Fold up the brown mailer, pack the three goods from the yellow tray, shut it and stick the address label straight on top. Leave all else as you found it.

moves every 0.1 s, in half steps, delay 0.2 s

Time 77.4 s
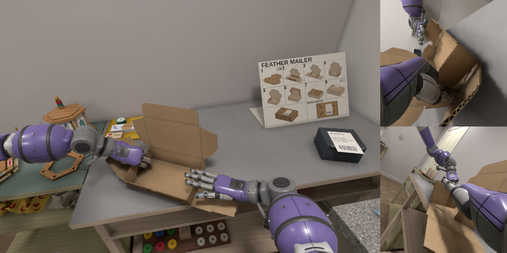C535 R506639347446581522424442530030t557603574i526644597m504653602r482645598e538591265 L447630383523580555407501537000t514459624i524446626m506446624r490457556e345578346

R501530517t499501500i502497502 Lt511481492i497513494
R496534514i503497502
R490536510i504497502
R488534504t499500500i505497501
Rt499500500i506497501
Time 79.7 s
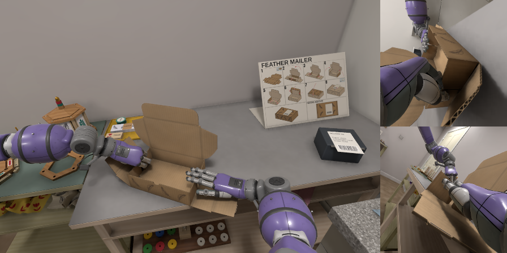C535 R506645354444579524425439527031t556604574i527647593m504653602r486647595e531596276 L447630383523580555407501537000t514459624i523446625m506446625r490457556e345578346

Rr490490510 Lt501502500i500498500m500498500
Ri502490511r489490510 Li500497500m500497500
R498526501489502493500i502489511r490489511 Lt501508499i500493499m500493500r500501503
Rr490489511 Lt501512499i500488499m500488500r500501505
R501528502i503490511r491490510 Lt501516500i500484500m500484500r500501505
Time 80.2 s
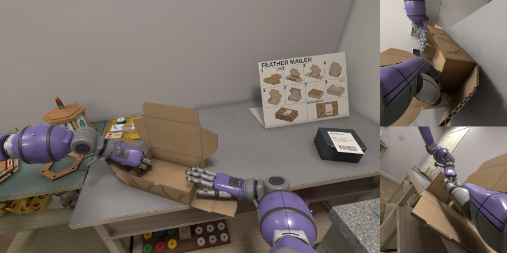C535 R506645354444579524425439527030t556604574i527644595m504653602r483646596e531596276 L447631382522581555407500537004t514462625i523443626m506443625r490457556e345578346

Ri503491510r491489510 Lt500514500m500487500r500501505
Ri503491510 Lt500510500m500493500r500501505
Ri503489511r492489511 Lt500507500r500501504
Rr494487512 Lt500505500i500499500
hold
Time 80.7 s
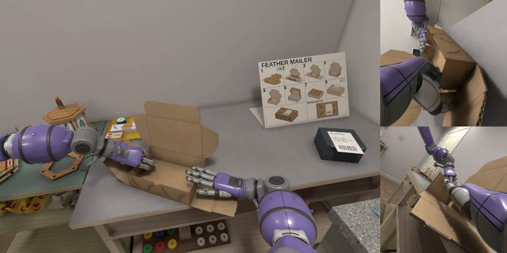C535 R506644354444579525426439526030t556604574i527645596m504653602r480646596e531596276 L447631382522581555407500537039t515480624i523426625m506425625r490459563e345578346

R500530500i503491509
Rr495488511
Rr495488511 Lt501501500
Rr495488511
Ri502491509r495488511 L499488498496500501500t501500501
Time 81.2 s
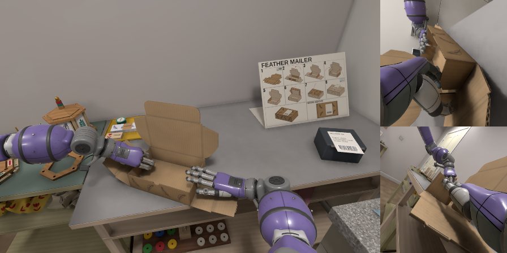C535 R506644354444579525426439526029t556604574i527643597m504653602r481644598e531596276 L447631382522581555407500537043t514483624i523425625m506425625r490459566e345578346

L490452488491500502500
L482426484481500502500t500499500
Rr494488511 L478430492471502505500t500498500
Ri503491508 L478446502463504504500
L481456508460504504500
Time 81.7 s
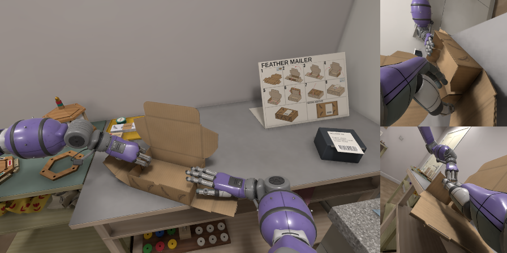C535 R506644354444579525426439526029t556604574i527643597m504653602r482643598e531596276 L445623380522584550407502537043t515483625i523425625m506425625r490459566e343574346

Ri503492508r494489511 L481458508458502505500
Ri502491509 L483460508459502507500
Rr493489511 L478462510460502504500e513484510
Rr493489511 L468464515460504501500
L451472522463504499500
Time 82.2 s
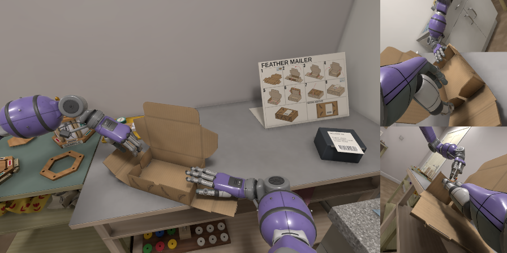C535 R506644354444579525425439526029t556604574i527643597m504653602r483645597e531596276 L439610379519597518408511537042t515482625i523425625m506425625r490459566e344568348

Ri503491509 L425488532474502493500
L404508541483500488500
L394516547489500483500e464510478
L394520547491500482500e472508481
L392520548493500482500e482508487
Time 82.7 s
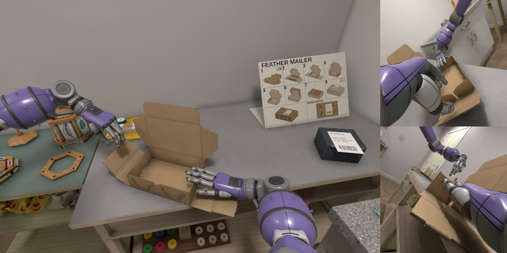C535 R506644354444579525425439526029t556604574i527642597m504653602r483646596e531596276 L423605384523597491410525535042t515482625i523425625m506425625r490459566e342568347

L409518540493500485500
Rr493488511 L452510523
Ri503492509 L489506509
Rr492487512
Ri503492509
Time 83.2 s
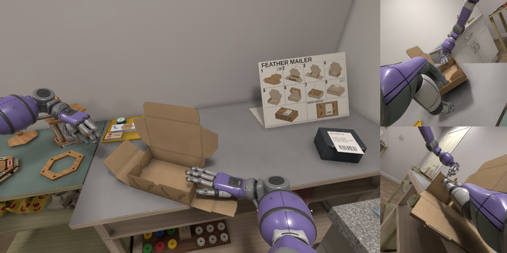C535 R505644354444579525425439526029t556604574i527642597m504653602r483646597e531596276 L400608393537592486414540533042t515482625i523425625m506425625r490459566e338570344

hold
Ri503492509r492489511
Ri503491510 L504502505
hold
Ri503490511
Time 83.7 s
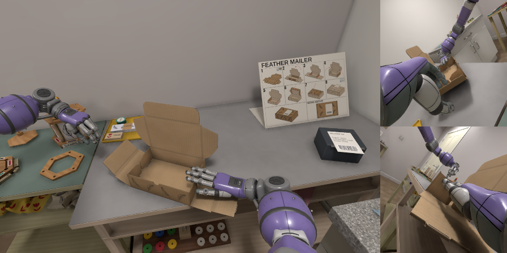C535 R506644354444579524426439526030t556604574i527645595m504653602r483646597e531596276 L400608393536592486414539533042t515482625i523425625m506425625r490459566e338570344

Ri503489512r492487512 L502504503
hold
Ri503488512 L502504503
Ri503489510 L507528499498500497500
Ri503488511r492489509 L513558497497500493500
Ri503491508r492489509 L519578495495500491500
Rr492490509 L525578493497500490500
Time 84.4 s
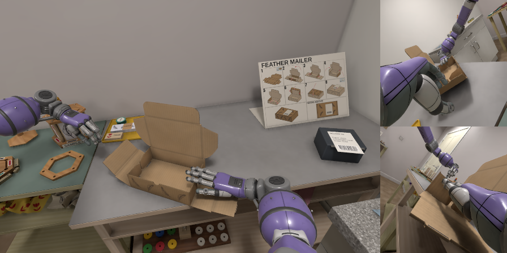C535 R506644354444579525426439526028t556604574i527642598m504653602r483644598e531596276 L401612392538591485415541533042t515482625i523425625m506425625r490459566e339571344

Ri503493508r492488510 L540560486497500493500
L557536478e508514501
Ri503491509r493488511 L555508482498498497500
Ri503491510 L537492488499498496500
Ri503491510 L525484493499500496500
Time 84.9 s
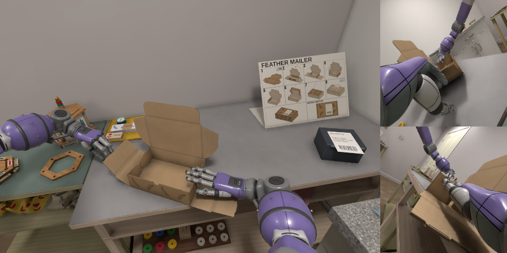C535 R506644354444579524425439527030t556604574i527644596m504653602r482643598e531596276 L411626388543588483418547532042t515482625i523425625m506425625r490459566e342580344

Rr493488511 L523482494499500496500
Ri503491509 L532478492498500494500
L540476489497500493500
L546478484495500491500
Ri503490509r493488512 L550486483497500493500
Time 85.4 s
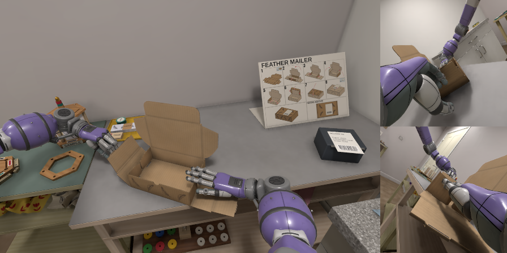C535 R506644354444579524426439527029t556604574i527644596m504653602r482644598e531596276 L419621385548586482420551531042t515482625i523425625m506425625r490459566e342579344

L555494482497500493500
Ri503491509r493489511 L555502482497500493500
Ri503490509r493489511 L553510483e517510505
L553514483e519508508
L553514483501500504500m501500501e516500507
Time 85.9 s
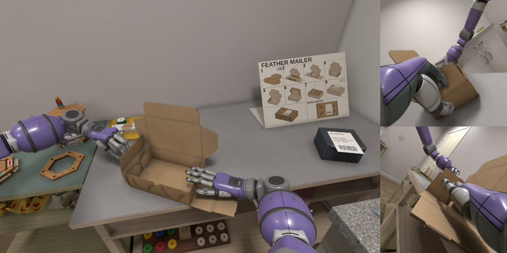C535 R505644354444579525425439526028t556604574i527642598m504653602r482645597e531596276 L432618380553582480423557530042t515482625i523425625m506425625r490459566e344582344

Ri503492509 L552516482506500513500
L550512483509500524500
L550512483512500531500i501497501
Ri503492508r493487512 L538518487514500537500m500496501
L523524494514500537500m499496501
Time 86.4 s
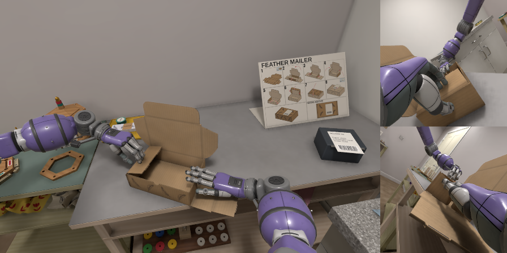C535 R505644354444579525425439527029t556604574i527643597m504653602r482646596e531596276 L444620375544588483418547532040t515482625i523425625m507428625r490459566e349581347

Ri504492508r493488511 L516528497514500537500
Ri504493508r493489511 L514528499514500537500
L512526498513500538500e537464521
L510524500513500536500t500497499e539464520
Ri503492509 L507518502510500525500t500496499i499500499
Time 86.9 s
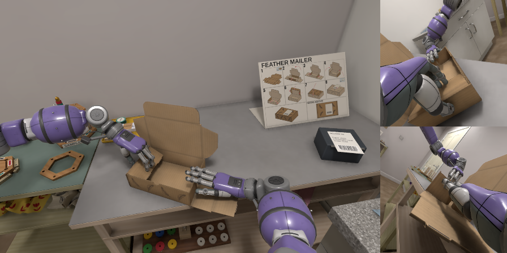C535 R505644354444579524425439527030t556604574i527645595m504653602r482646596e531596276 L448626374513599495408514536045t515484625i524425626m506423626r490459566e357573352

L504512502504500512500t500495499
Lt500497500i499501500
Lt500493500i500504500m500504499
Lt501487498i500507499m500507498r500500497
Rr494487512 L501508504501500504500t502477496i499511498m500511497
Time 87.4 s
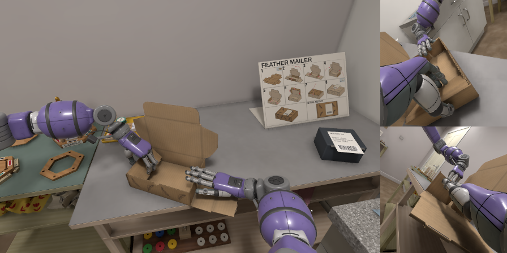C535 R505644354444579525425439526030t556604574i527645595m504653602r482646596e531596276 L449628374499600501407499536045t515484624i523425625m506423626r490459566e362568355

L498510507503502513500t503466490i499515496m500515495r500500497
Ri503491509 L499512506506502521500t503467490r500500497
L502514503508502522500t502468489i499512497m500510497
Rr493489510 L506514501508500519500t502471490i499510498m500507499r500500497
Ri503490509 L507516499507500518500t501473491m500505500r500499497
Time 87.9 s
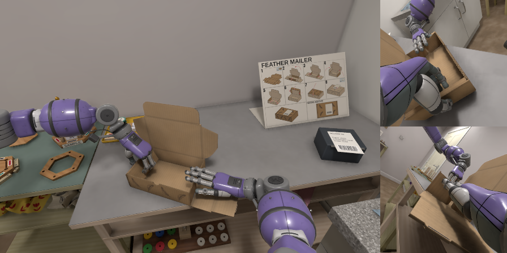C535 R505644354444579524425439527030t556604574i527644596m504653602r482644598e531596276 L446629375488599505408487536021t516473622i523438623m506437621r490459561e364567356

L507518499504500512500t500480494i500504499m500500501
Ri503490509 L509522498t501487497i500500501r500499498
Ri503492508 L509526498498502501500t500493499i500496501m500495502r500499498
Ri504493508 L507524499t500497500i500494502m500494502
L506518501t500498500i500494501m500494502r500499499
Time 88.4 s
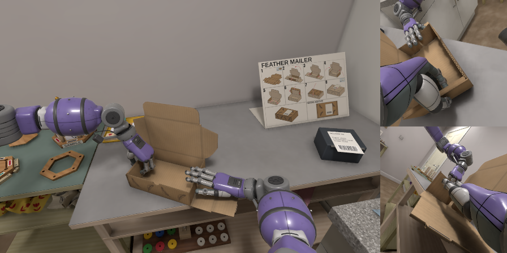C535 R505644354444579524425439527028t556604574i527642598m504653602r482644598e531596276 L446631375477597510409475535014t516470623i523442623m506440622r490458557e369564357

Lt500499500m500496501
Lt500501500i501497501m500497501r500500501
Lm500497501r500501503
Lt501498499i500500501m500499500
Ri503490510 Lt501496500i500502500m500501500
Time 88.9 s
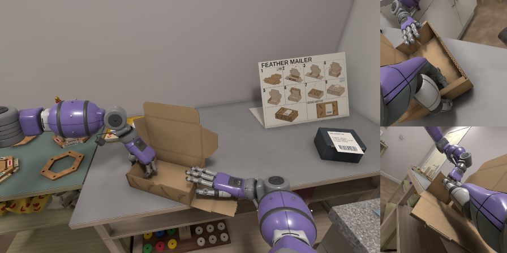C535 R505644354444579524425439527029t556604574i527644596m504653602r482644598e531596276 L447633375477597510410475535027t515475624i523434625m506433625r490457557e370566357

Lt502487497i499506498m500506498
Rr493489511 Lt503476493i499512496m500510496
Lt503471489i498514495m500512495r500500499
Rr493489511 Lr500499498
Lt503472489i499510497m500507498
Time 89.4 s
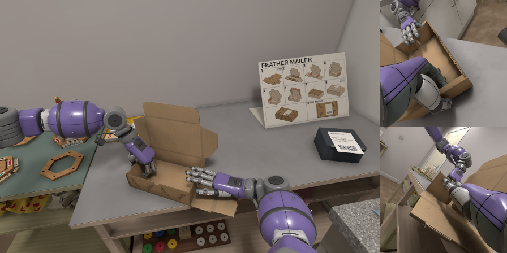C535 R505644354444579524425439527029t556604574i527643597m504653602r482645597e531596276 L446634375477597509410476535016t516470623i523440623m506439622r490458559e369566357

Ri503491510 L507500499t504472488r500500498
Lt504471488m500504500
L507500499t504470488
Ri503491510
L507502499
Ri503491510 L507502499t504471487i499505498m499503499
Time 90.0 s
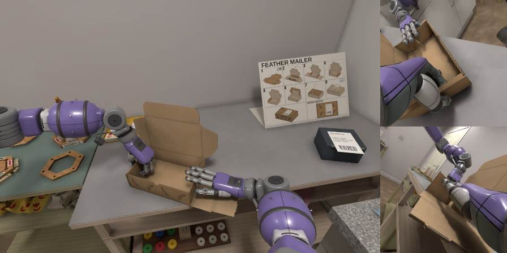C535 R505644354444579524425439527030t556604574i527645596m504653602r482645597e531596276 L445634376477597510410475536005t516467623i522447622m506447621r490456558e369566357

Ri503489511r493488511 L507502499498498497500
L507502499496498495500
Rr493488511 L506502501
Ri503490510
L506500501499498496500
hold
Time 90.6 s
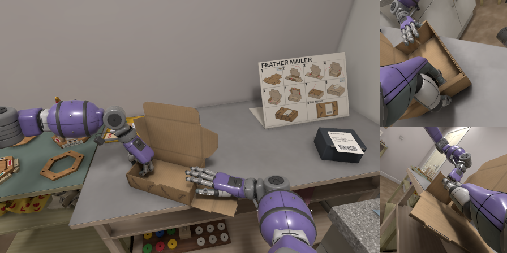C535 R505644354444579524425439527029t556604574i527643597m504653602r482644598e531596276 L445634375477597509410475536005t516467623i522447622m505447621r490456558e369566357

Rr493489510 Lr500501499
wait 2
L501502504497498493500i499505498
L495502507497498490500
Lr500501499
Ri503490509 Lm500503498r500501499
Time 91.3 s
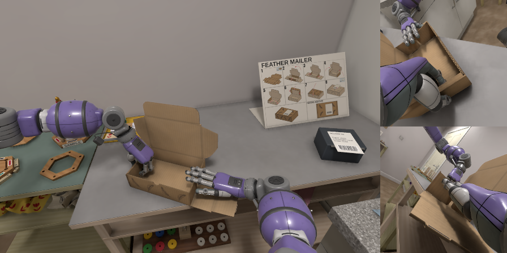C535 R505644354444579524425439527029t556604574i527643597m504653602r482644598e531596276 L445633376479597508410478536005t516467623i522447622m505447621r490455558e368566357

Rr493490510 L498504507496496495500
Ri503491509
Rr493490510
L496504508495496494500t502478492i500504499m500502499r500501499
R500524500i503490510 L493500508492496483500t501492498i500501500m500501500r500501500
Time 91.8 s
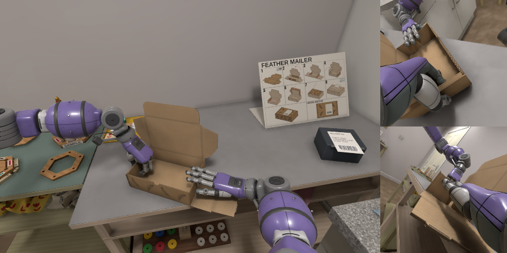C535 R506644354444579524425439527029t556604574i527643597m504653602r482646596e531596276 L445633376480598509410478537005t516467623i522447622m505447621r490454559e367567357

R500522500i503490510r493488512 L492498509488496476500t500501500i500499500m500499500r500500501
R501522502 L492498509491496482500m500499500r500500499
L490500510494496489500t500500499i500499499m500499499r500501499
R500524500i504492508r493490510 L495502507t500500499i500499499m500499499r500501499
Lt500503499i500494500m500494500r500502500e494494499
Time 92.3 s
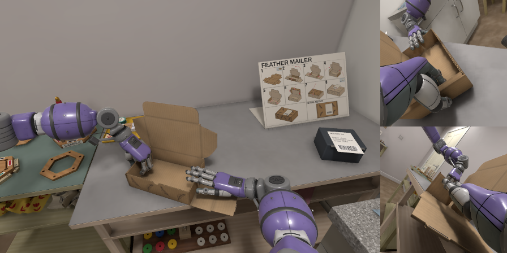C535 R506644354444579524425439527028t556604574i526642598m504653602r482645598e531596275 L445633376490599505408489538012t516471624i522444623m506444622r489453560e364569356

Rr494488511 Lt500509500i500484502m500484502r500503501
Ri504493507r494487512 Lt500515501i500477502m500478503r501506504
Ri504494507 Lt500510501i501478501m501478502r500504504
Ri504494506r494490508 Lt500504501i501484500m501484501r501506506
Ri504493507r494491508 Li501498500r500504506
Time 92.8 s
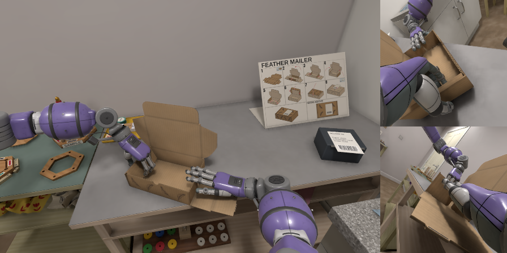C535 R506644354444579524425439527028t556604574i527642598m504653602r482643599e531596275 L445632376492600504408491537044t515483624i523423625m506424624r490457562e363568355

Ri504494506r494492507 Li500507501m500502501r500504507
Ri504494507r494493507 Lm500508501
Rr494493507 Li500508500m500508500r500501506
Ri504494507r494492508 Li500507500m500505500
Ri504492509r494492508 Li500506500m500504500r500499505
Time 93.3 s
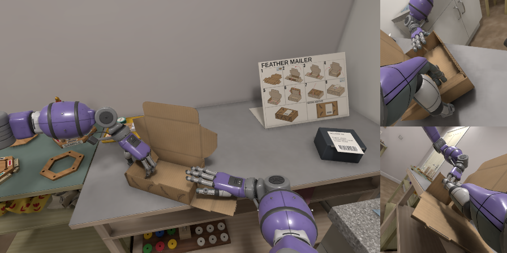C535 R506644354444580524425439528030t556604574i527645595m504653602r482644598e531596276 L445631376492600505407491537051t515484625i524418626m506418626r490462565e363568355

hold
Ri503491509r494492508 Li500504499
Rr494492508
hold
Ri504492507
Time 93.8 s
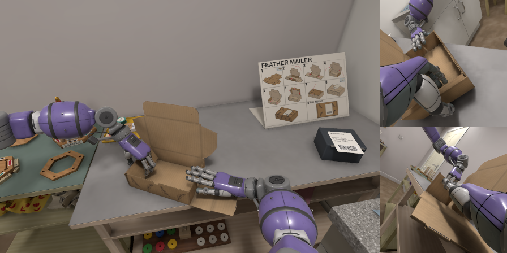C535 R506644354444580524425439528029t556604574i527644597m504653602r482645597e531596276 L445631376492600505407491537046t515484625i524423626m506422626r490461567e363568356

L500508503497498502500t500495500i500501500m500506500r500499500
L516500497499498506500i499500500r500499499
L525494496500500510500t500495499m500501499
Ri503495506r495491509 L516494497504500515500t500495499i500499500
L504500502505500516500t500493499i500502500m500503499r500500499
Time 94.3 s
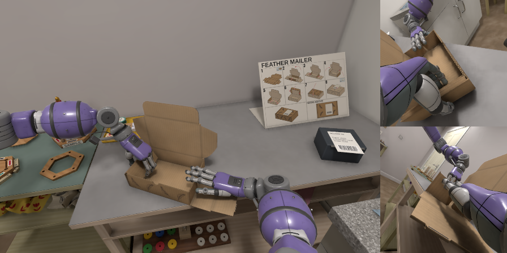C535 R505644354444580524425440527028t556604574i527641598m504653602r482645597e531596276 L447631375490599505408489536040t515481625i523424625m506427626r490460567e364567356

Rr495490509 L497504505507500515500t501480496i500509499m499511498r500500497
L497504505504500512500t502469491i499515497m499517495
Ri503493507 L497502505t502467489i499514497m499517494r500500497
L500502503t502469489i499511497m500515495r500500497
Lt502474491i499509498r500500497
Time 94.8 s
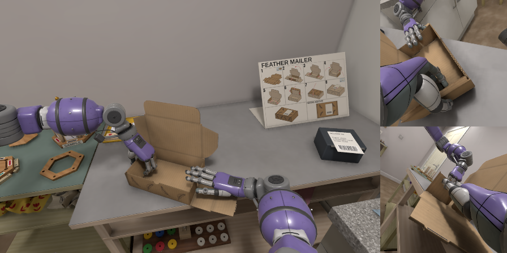C535 R505644354444580524425440528029t556604574i527643597m504653602r482644598e531596276 L446631376478597509410476536024t516472623i523434624m506433624r490460564e369564357

Lt501481494i499507499m500511496r500500497
Rr495492508 L509498498t500487496i500503499m500508496r500500497
Lt499493498i500499500m500505497r500499497
Lt500486496i500502499m500509495r500499497
Rr495492509 Lt501475491i499508498m499514493
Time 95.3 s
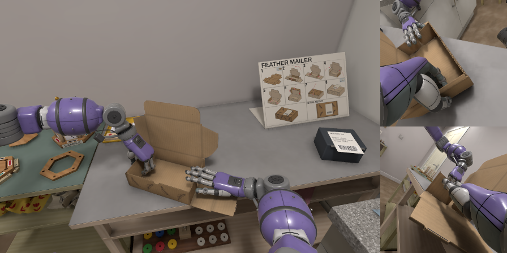C535 R505644354445580524425440528029t556604574i527643597m504653602r482644598e531596276 L445631376477597509410475535018t516469623i523436624m506435625r490459559e369564357

L504500499t501473490r500499498
L504498499t502471489i499510497m499517492
L506498501t502474490i499508498m500512496r500499499
Ri503494507r496489511 L506498501t502474489m500512495
L506500501t502473489i499508498m500513495
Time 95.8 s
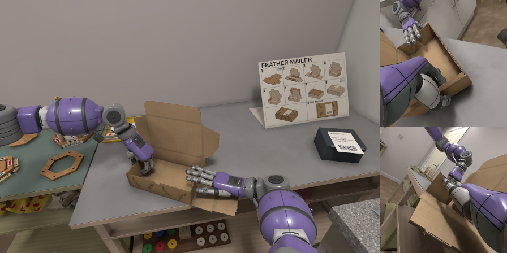C535 R505644354444580524425440528029t556604574i527643597m504653602r482646596e531596276 L445631376477597509410475536009t516465622i522441623m505441623r490457556e369564357

Ri503494507r496490510 Lt502473488i499508497m499513494
Rr496490510 L503500500499500498500
Ri503494507 L503500500498500497500
Ri503494506r496491509 L504500502
L504500502500500497500t502474488i499508497
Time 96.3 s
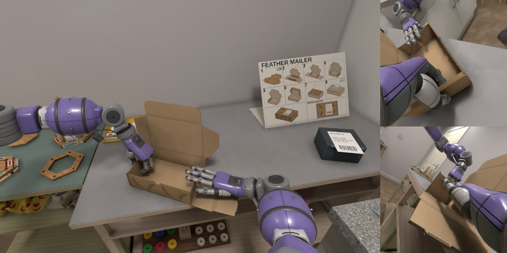C535 R506644354444580524425440528029t556604574i527644596m504653602r482645598e531596276 L445631376478597509410476536007t515464623i522442623m505442624r490457556e369564357

Ri503492509 L504498502500500497500
Ri503492509 L504498502499500496500
Ri503492509
Ri503492508 L504500502499500498500
Ri503492508r496492507
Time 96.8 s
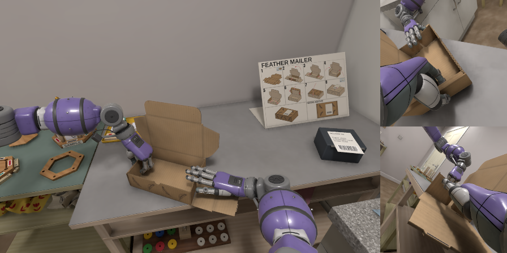C535 R506644354444579524426439528030t556604574i527645596m504653602r482644599e531596276 L445631376480598508409479536006t515463623i522442623m505442624r490457555e367565357

Ri503492508r496493507
Ri503492507
Ri503491508 L504500502498500497500
Ri504493506r496494506 L501500502494498487500
Ri504492507 L498502504491498476500
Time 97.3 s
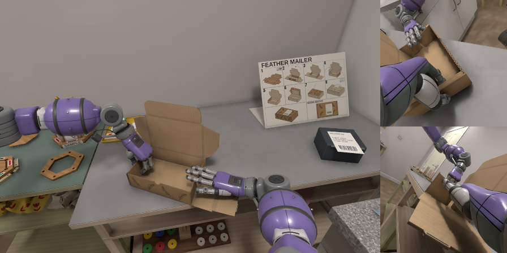C535 R506644354444579524426439528030t556604574i527645596m504653602r482644599e531596276 L445631376481598508409479536006t515463623i522442623m505442624r490457555e367565357

Ri504494504r496494505 L497508505491498476500t501474489i500509497m501513493
Ri504494505r496495505 L495516507493498485500t501474488i500508497
Ri504496503 L495516507
Ri504497502r496493508 Lt501472487i499506497m498510494
Ri504497502
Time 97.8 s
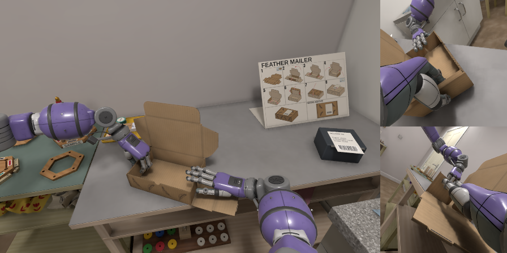C535 R506644354445580523425440528029t556604574i527643596m504653602r482646596e531596276 L445631376494600504407493537006t515465623i523444623m507444623r490456556e362569355

Ri504498502
Ri504500500r497490511
Ri504496505 L492520506495496497500
Rr497489512 L491524507493496495500
Rr497488512 L488530510492496493500t503472486i499507497
Ri504498503r497488512 L486536511492496493500t503471487
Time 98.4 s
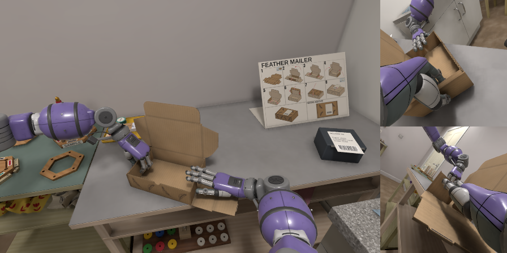C535 R506645354445580524425440528029t556604574i527644595m504653602r482648594e531596276 L445631376495600504407493537006t515465623i523444623m505444623r490456556e362569355

Ri504497503r497489512 L483540511493496495500
Ri504497504r497489511
Ri504496505r497489511
hold
Ri503495506
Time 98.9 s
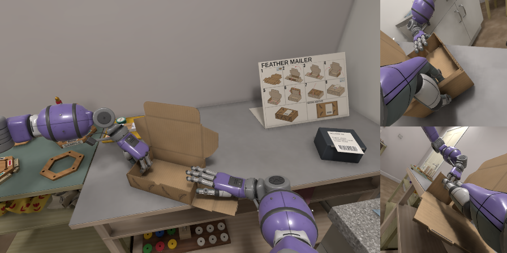C535 R506644354445580524425440528029t556604574i527644596m504653602r482645597e531596276 L445632376498600505408496538006t517465623i523444623m505445623r490456556e361570355

Rr497490510 L485532510489494496500
Ri504494506 L488522510488494492500e488512494
L489510509487494487500
Ri504494506 L493500508486494486500
Ri504494506 L495498507487494487500
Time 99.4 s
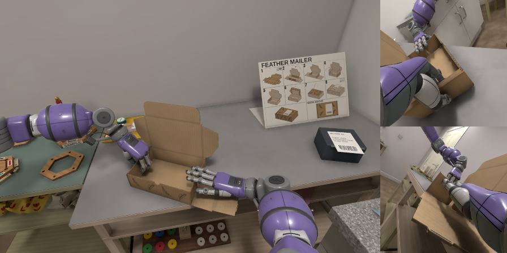C535 R506644354445580524425440528029t556604574i527643597m504653602r482645598e531596276 L445631376500600503408499539006t516465623i523444623m505445623r490456556e361570354

Ri503494506
Ri503494507r496490510
Lt503471486
Ri503495506
L497500505
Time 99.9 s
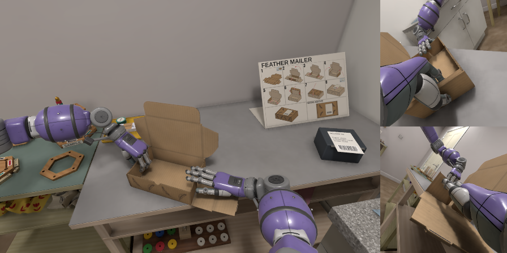C535 R506644354445580524425440528029t556604574i527643597m504653602r483645598e531596276 L445631377505600499408505538006t516465624i523444623m505445623r490456556e359571354

hold
Rr496491509 L495508507
L492518506497496500500
Rr495491509 L489530509498496504500
L486540508
L485544510495496504500
hold
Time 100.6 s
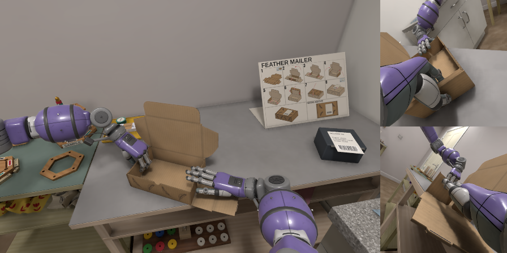C535 R506644354445580524425440528029t556604574i527644596m504653602r482644598e531596276 L445631377505600501408504538005t517465623i523445622m505445623r490456556e359571354

hold
Lt501480492i499504499m500506497
Rr497492509 Lt500494498i500501499m500502499r500500501
L483544508t500501500i500499500m500499500
Rr497491509 Lt500501500m500498500
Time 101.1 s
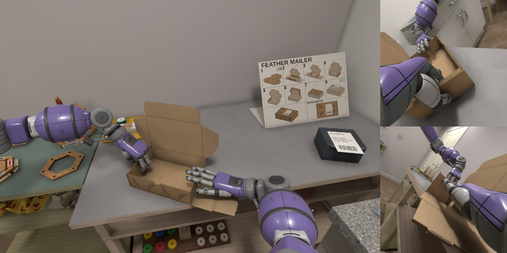C535 R506644354445580524425440528029t556604574i526644596m504653602r482645598e531596276 L445631377504600503408502539005t517465623i523445622m505445623r490456556e359571354

Rr497488512 Lt500501500i500498500m500498500r500500501
Ri505493506 Lt500501500i500498500m500498500
Rr497492508 Lt499506500i500492501m500493501r500501502
Ri505494506 Lt498510500i500485502m500487501r500501505
Ri505493507 Li500483502m501486501r500503510
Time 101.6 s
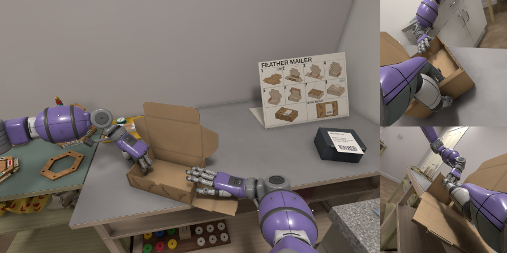C535 R506644354444580524425440528029t556604574i526642598m504653602r483644598e531596276 L446631377505600503408504538014t518469624i523441623m505441623r490456555e359572354

Lt498504500i501486501m502489501
Ri505493507r496492508 Li501495501r500504513
Li500503501m501498502r500502516
Li500507500r500501516
L486548508i500507500m500502501r500499516
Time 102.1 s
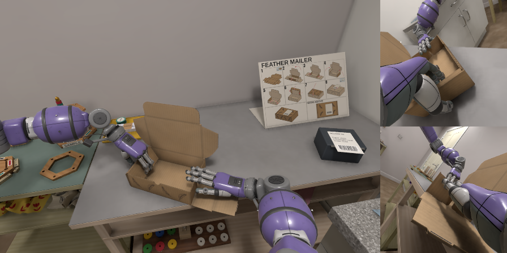C535 R506644354445580524425440528028t556604574i526642598m504653602r483644598e531596276 L445631377506600503407504537041t515478624i524422625m507423625r490459557e358572353

Rr496493507 L488548507i500506500m500504500r499499516
Ri505494506 Li500506499m500505499r499498516
Li499506499
Rr495493506 Li499506499m499503499r500498515
Lr500498516
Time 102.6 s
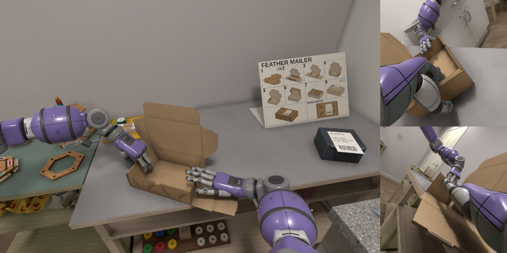C535 R506644354445580523425440529028t556604574i526642598m504653602r483644598e531596276 L444631377507600504407505537036t515478624i524427626m507427626r490461562e357572353

Rr495494506 Lm499503499r500497516
Ri506494507 Lt500502500i500502499m500500499
L492542506489500512500t500506501i500497500m500494500r499496516
Ri506495506r496494506 L497530505i500496500m500493500
L501518502489500512500t500504500i500496499r499495516
Ri506494506 L506506501490500510500m500499500
